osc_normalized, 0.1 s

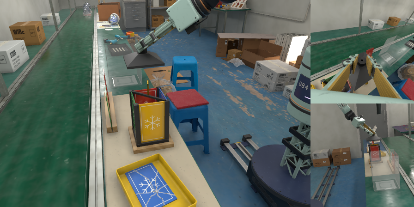R 915 -63 348, 64 -50 -59, -61 -79 1, 34. Base. Camera 1063 739 551, -20 -85 -49, -97 24 -2

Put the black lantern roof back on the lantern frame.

[0.007, 0.145, 0.007, 0.000, 0.000, 0.000, 1.00, 0.000, 0.000, 0.000]
